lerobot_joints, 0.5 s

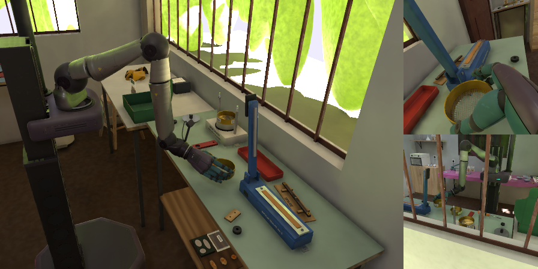R joints 35 67 -2 106 8 -62 63, 529 -345 87, 83 -7 -56, 0 -99 12, 96, tips 19 -8 124, 22 108 123, 4 101 124, -13 98 122, -29 111 97. Torso joints 775. Base. Camera -1 -1207 803, 39 77 -50, 90 -43 3
{"j1.pos": 35.1, "j2.pos": 67.3, "j3.pos": -2.3, "j4.pos": 106.4, "j5.pos": 8.1, "j6.pos": -61.5, "j7.pos": 63.3, "grip.pos": 100, "thumb_x.pos": 18.6, "thumb_y.pos": -8.5, "thumb_z.pos": 123.8, "index_x.pos": 21.8, "index_y.pos": 107.5, "index_z.pos": 123.3, "middle_x.pos": 3.6, "middle_y.pos": 101.3, "middle_z.pos": 123.6, "ring_x.pos": -13.1, "ring_y.pos": 97.6, "ring_z.pos": 122.3, "little_x.pos": -28.5, "little_y.pos": 111.5, "little_z.pos": 97.0, "t1.pos": 774.7, "forward.pos": 0.0, "left.pos": 0.0, "turn_left.pos": 0.0}

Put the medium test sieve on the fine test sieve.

{"j1.pos": 22.8, "j2.pos": 59.2, "j3.pos": 4.2, "j4.pos": 113.9, "j5.pos": 27.0, "j6.pos": -64.0, "j7.pos": 54.8, "grip.pos": 86, "thumb_x.pos": 17.6, "thumb_y.pos": 1.1, "thumb_z.pos": 126.0, "index_x.pos": 21.7, "index_y.pos": 107.5, "index_z.pos": 123.3, "middle_x.pos": 3.9, "middle_y.pos": 96.2, "middle_z.pos": 123.8, "ring_x.pos": -12.2, "ring_y.pos": 92.1, "ring_z.pos": 122.9, "little_x.pos": -28.5, "little_y.pos": 111.5, "little_z.pos": 97.0, "t1.pos": 774.7, "forward.pos": 0.0, "left.pos": 0.0, "turn_left.pos": 0.0}
